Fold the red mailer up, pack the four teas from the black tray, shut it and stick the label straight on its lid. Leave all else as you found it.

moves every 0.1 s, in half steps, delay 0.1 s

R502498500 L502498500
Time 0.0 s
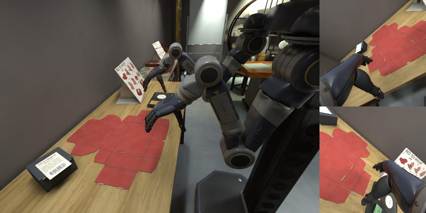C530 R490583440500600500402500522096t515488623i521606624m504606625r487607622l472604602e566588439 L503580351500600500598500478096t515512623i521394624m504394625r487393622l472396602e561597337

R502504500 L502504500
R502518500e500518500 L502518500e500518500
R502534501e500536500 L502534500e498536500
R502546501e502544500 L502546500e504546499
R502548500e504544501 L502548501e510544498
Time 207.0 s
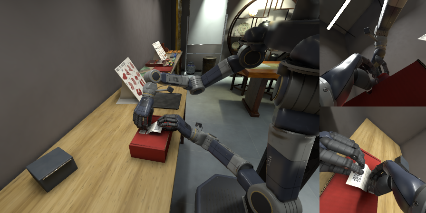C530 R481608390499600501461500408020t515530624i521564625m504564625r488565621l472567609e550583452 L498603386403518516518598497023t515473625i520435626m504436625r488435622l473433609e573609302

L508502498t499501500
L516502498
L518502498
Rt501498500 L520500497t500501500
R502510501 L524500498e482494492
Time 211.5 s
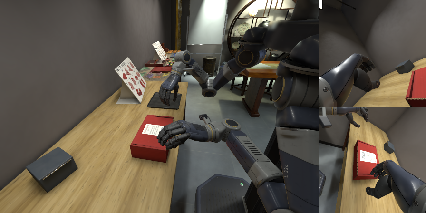C530 R513592425500600500431499428041t515519625i521575626m504575625r488575621l472577609e576595467 L501589341416550478548587513040t515481625i522426626m504426625r488425622l473423609e567594278

R517490545501512498500
R510496522
R504498507
R502498500500500500500
hold
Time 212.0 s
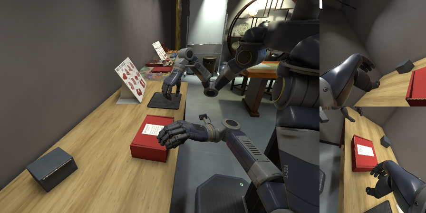C530 R515590433500600500425501433041t515519625i521575626m504575625r488575621l472577609e581596469 L501589341416550478548587513040t515481625i522426626m504426625r488425622l473423609e567594278

hold
R502500500
hold
hold
hold
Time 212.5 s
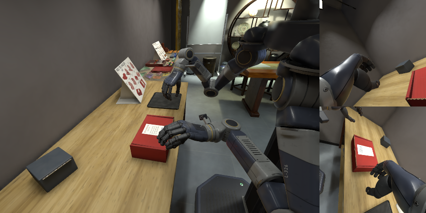C530 R515590433500600500425500433041t515519625i521575626m504575625r488575621l472577609e581596469 L501589341416550478548587513040t515481625i522426626m504426625r488425622l473423609e567594278

hold
hold
hold
hold
hold
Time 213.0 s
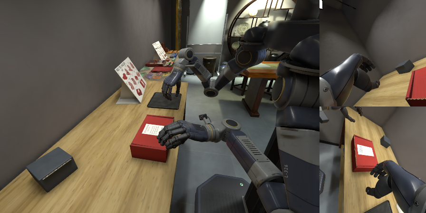C530 R515591433500600500425500433041t515519625i521575626m504575625r488575621l472577609e581596469 L501589341416550478548587513040t515481625i522426626m504426625r488425622l473423609e567594278

hold
hold
hold
hold
hold
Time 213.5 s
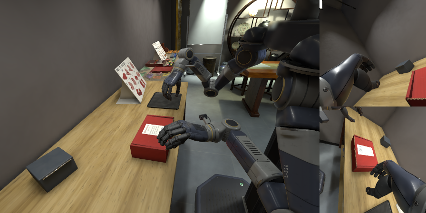C530 R515590433500600500425500433041t515519625i521575626m504575625r488575621l472577609e581596469 L501589341416550478548587513040t515481625i522426626m504426625r488425622l473423609e567594278

done
